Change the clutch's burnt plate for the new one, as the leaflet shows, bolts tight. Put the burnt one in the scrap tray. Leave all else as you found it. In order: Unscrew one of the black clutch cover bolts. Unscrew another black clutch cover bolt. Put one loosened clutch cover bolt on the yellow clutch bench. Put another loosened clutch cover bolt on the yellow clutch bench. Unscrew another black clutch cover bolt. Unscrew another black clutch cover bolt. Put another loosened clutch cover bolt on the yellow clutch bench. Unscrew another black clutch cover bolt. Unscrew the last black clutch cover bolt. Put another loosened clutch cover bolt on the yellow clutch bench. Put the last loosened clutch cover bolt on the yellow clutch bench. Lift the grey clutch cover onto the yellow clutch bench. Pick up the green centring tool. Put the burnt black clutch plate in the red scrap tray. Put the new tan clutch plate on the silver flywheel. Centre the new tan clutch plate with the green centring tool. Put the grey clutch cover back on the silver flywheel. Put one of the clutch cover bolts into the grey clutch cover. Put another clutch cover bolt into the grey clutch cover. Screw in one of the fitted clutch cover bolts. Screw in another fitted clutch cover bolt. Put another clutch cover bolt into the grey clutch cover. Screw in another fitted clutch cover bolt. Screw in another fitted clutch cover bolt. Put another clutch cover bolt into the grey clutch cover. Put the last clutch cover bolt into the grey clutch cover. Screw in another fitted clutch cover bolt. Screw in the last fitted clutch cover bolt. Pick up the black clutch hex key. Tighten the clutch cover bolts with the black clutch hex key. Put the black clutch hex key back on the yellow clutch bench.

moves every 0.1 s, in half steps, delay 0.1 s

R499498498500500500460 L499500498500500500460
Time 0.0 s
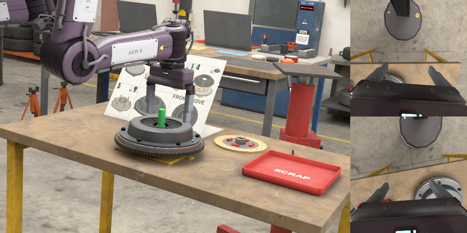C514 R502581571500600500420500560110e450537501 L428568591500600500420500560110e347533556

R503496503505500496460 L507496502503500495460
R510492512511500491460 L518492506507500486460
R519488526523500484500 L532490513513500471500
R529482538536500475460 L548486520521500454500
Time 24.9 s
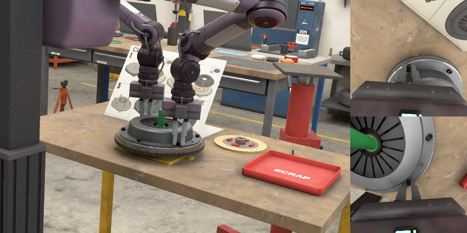C514 R512609604500600500600500501012e553503555 L485609658499600501600501501011e424498666

R501498502500388500500 L495500496499386498500
R502498503500390500500 L497500495499388498500e487532502
R502498503500400500510 L498500494499400498510
R501498504500426500508e495486518 L499500496499424498500
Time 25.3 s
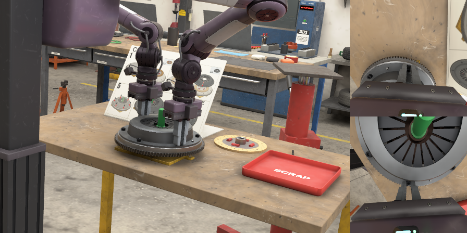C514 R513609604500600500567500574012e553499557 L483609657499600500567500574010e419505668

R500498503500456500500 L500500497500452497500
R498498501500492500500 L502500499502490499500
R499498498500528500500 L500502500500528500500
R498498497502564499500 L500500503500564500500
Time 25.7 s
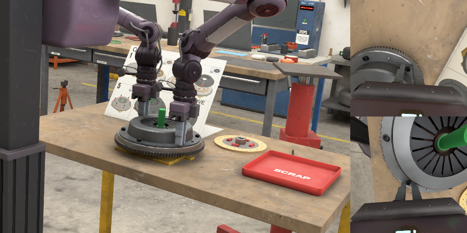C514 R513609605500600500537500593021e553497558 L484609657500600501537499593020e418508668

R494498495500592500500 L500498503500590500500
R491498494500606500500e499514496 L501496502500604500500e521466495
R494498495500612500500e499512496 L501498502500610500500
R493498497500608500500 L501498502500608500500
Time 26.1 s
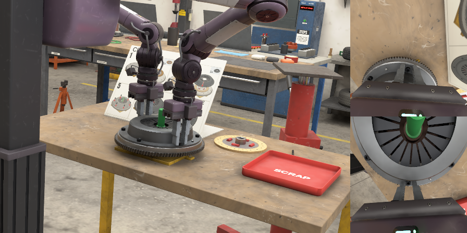C514 R513609604500600500585500553020e553500556 L484609658500600501585500553020e421503667

R494500499500598500480 L501498502500600500480
R493500500500576500500 L502498499500576500500
R494498499499546498500 L499498498500544500500
R496498498499506498500 L497498500500506500500
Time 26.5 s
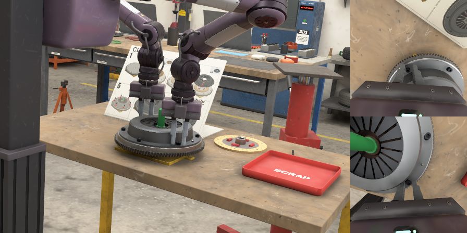C514 R512609604500600500599500483014e553504554 L485609658500600501599500483020e425497666

R497498500500470500500 L496498501500472500500e502506499
R499498498500436500500 L496498498500436497500
R500498500500410500500 L494498499500408497500
R501498502500394500500e499480516 L495498496499394498500
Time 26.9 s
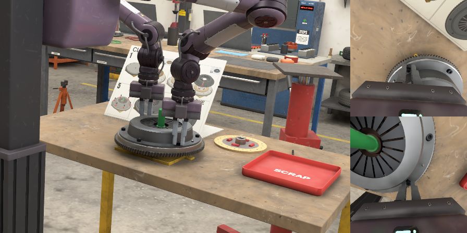C514 R512609604500600500599500511012e553502555 L485609658500600501599500511012e422500667

R501498502500388500500 L495498496499388498500
R502498503500392500500 L497498495499390498500e487532502
R502498503500402500510 L497498495499400498510
R501498504500426500509 L499498496500424497508
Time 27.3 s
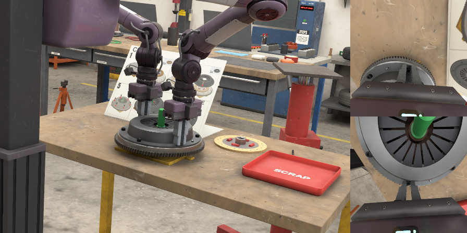C514 R513609604500600500560500580012e553498558 L483609657499600500560500580012e418507668

R500498503500454500500 L500498497502452499500
R500498500500492500500 L502498499500492500500
R497498500500528500500 L498500501500528500500
R495498496500564500500 L498500504499562498500
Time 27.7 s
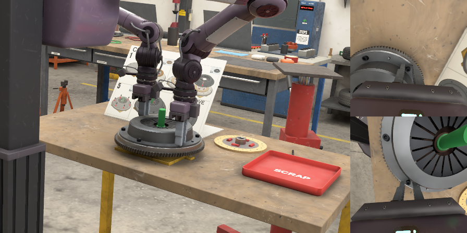C514 R514609605500600500540500592021e553498558 L484609657500600501541500591020e418508668

R494498495500592500500e501512494 L498498501499590498500e516472498
R493500493500606500500e499512496 L501498502500606500500
R495498496502610499500 L503498500500612500500
R495498496500610500500 L503498500500608500500
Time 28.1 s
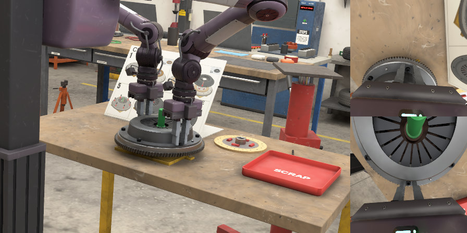C514 R513609604500600500590500544021e553501555 L484609658500600500590500543020e422501667

R493498497500600500480 L501498502500598500480
R493500500500574500500 L500498500502576499500
R494500499500546500500 L498498501502546499500
R497498500499508498500 L497498500500506500500e509496496
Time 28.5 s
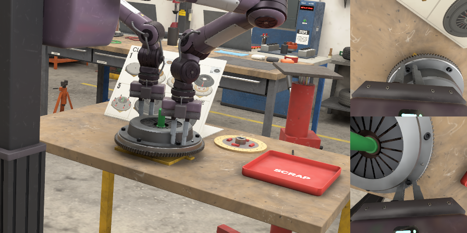C514 R512609604500600500598500480020e553504554 L485609658500600501598500479019e425496666

R497498500499470498500 L497498500500470500500e503504498
R500498500500436500500 L494498499500436500500
R500498500500410500500e501482512 L494498499499410498500
R501498502500394500500 L493498497499394498500
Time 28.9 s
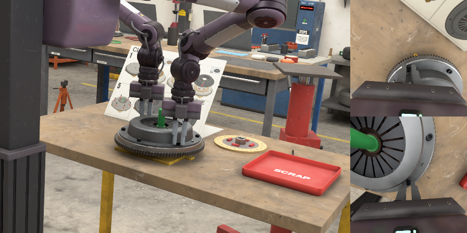C514 R512609604500600500600500501012e553503554 L485609658500600500600500501012e424498666

R502498503500388500500 L495498496502386499500
R502498503500392500500 L497498495502390499500
R501498504500400500510e497480517 L497498495499400498510e487526502
R501498504500426500508 L499498496499424498508
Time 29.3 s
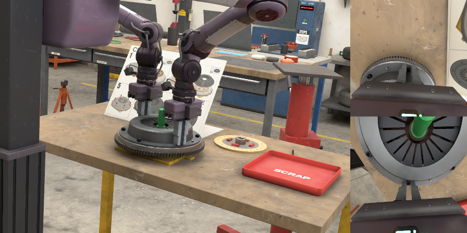C514 R513609604500600500567500574012e553499557 L483609657499600501567500574012e419506668

R500498503500452500500 L500498497500450497500
R498498501500476500500 L502498499500474497500
hold
hold
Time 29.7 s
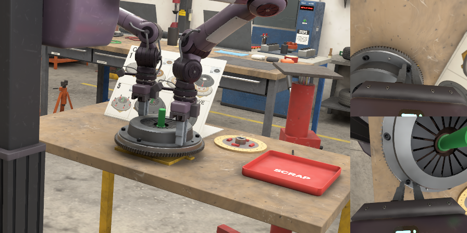C514 R514609605500600500532500595020e553497559 L483609657500600500532500595012e417509668

hold
L497498500500500500500
hold
hold
R497498500500516500500 L496500501500516500500
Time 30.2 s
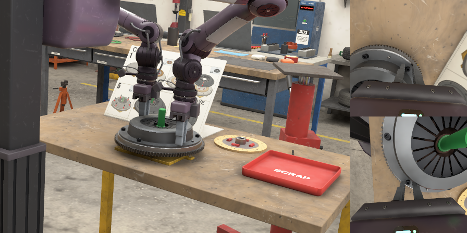C514 R514609605500600500532500595020e553497559 L484609657500600500531500595020e418509668

R496498498500538500500 L497500502500538500500
R497500495500566500500 L500498503500566500500
R495500493500590500500 L501498502500590500500
R494498495500604500500e500514493 L501498502500604500500e521466495
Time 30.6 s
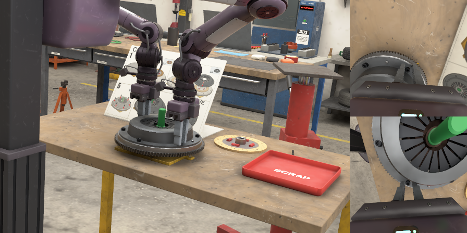C514 R513609605500600500558500582020e553499557 L484609657500600500557500582020e419507668

R493498497502610499500e499514496 L501498502500610500500
R493498497502608499500 L503498500500608500500
R493498497500600500480 L502498499500600500480
R494498499500576500500 L502498499500576500500
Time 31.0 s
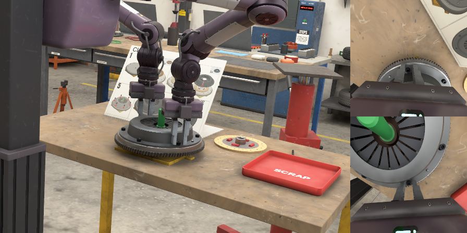C514 R512609604500600500599500514020e553502555 L485609658500600500599500514020e423499667

R494500499500546500500 L500498500500544500500
R496500501500506500500 L497498500499506498500
R500498500499470498500 L497498500500472497500e497506502
R500498500500436500500e498488511 L494498499502436499500
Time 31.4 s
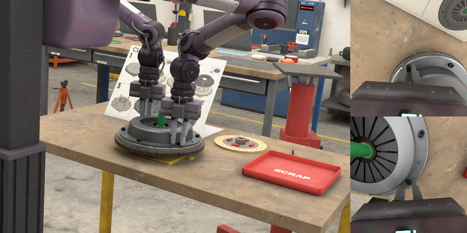C514 R512609604500600500598500482013e553504554 L485609658500600500598500482011e424497666

R500498500500410500500 L494498499499408498500
R501498502500394500500 L493498497499394498500
R502498503500388500500e499480516 L495498496502388499500
R501498504500392500500 L497498495502390499500
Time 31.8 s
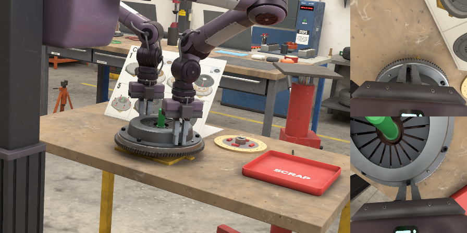C514 R513609604500600500586500550012e553500556 L484609658500600500587500550011e420504668

R501498504500400500510 L497498495499400498510e488526501
R501498504500424500508 L499498496499424498509
R500498503500454500500 L500498497500452497500
R498498501500494500500 L500498500500490497500
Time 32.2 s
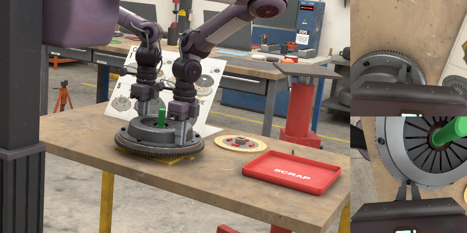C514 R513609605500600500537500593012e553497558 L483609657499600500539500592011e418508668

R497498500500530500500 L501498502500528500500
R497500495500564500500 L500500503500564500500
R494498495500590500500 L501498502500590500500
R493498493500606500500e499514496 L500498503500604500500e521468495
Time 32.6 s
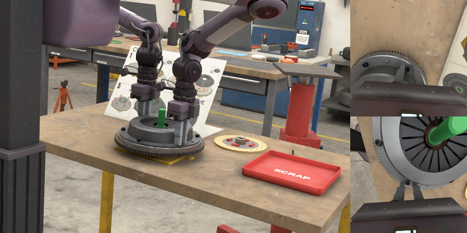C514 R513609604500600500564500576020e553500556 L484609658500600500565500576020e419505668

R492498496500612500500e501512494 L501498502500610500500
R493498497500610500500e498516497 L503498500500610500500
R494500499500600500480 L502498499500600500480
R494500499500574500500 L500498500500574500500
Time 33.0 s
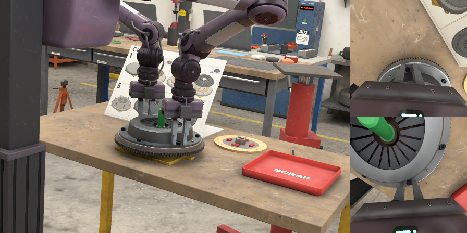C514 R512609604500600500600500504020e553503554 L485609658500600500600500504020e424498666

R494498499499546498500 L498498501500546500500
R497498500500508497500 L497498500499508498500
R498498501502470499500 L496498498499470498500
R498498501500434500500 L496498498500434500500
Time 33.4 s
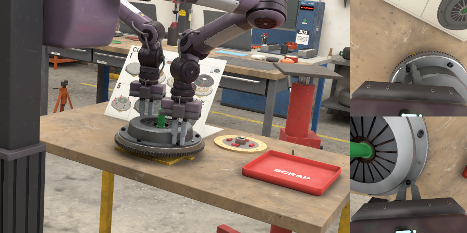C514 R512609604501600500598499482012e553504554 L485609658500600500598500482012e424497666

R501498502500410500500 L493498497500410500500e486526505
R502498503500394500500e499480516 L495498496502394499500
R502498503500386500500 L495498496502386499500
R501498504500390500500 L497500495499390498500
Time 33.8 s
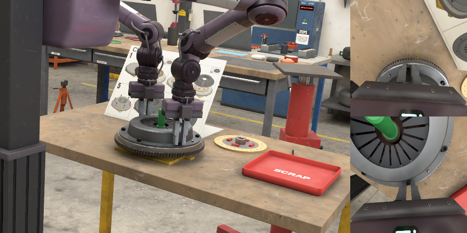C514 R513609604500600500587500550012e553500556 L484609658499600501587500550012e420504667

R501498504500400500510 L497500495499400498510
R499498506500426500509 L499500496500424497508e493518500
R498498504500454500500 L500500497500454497500
R497498502500492500500e499496508 L502500499499492498500
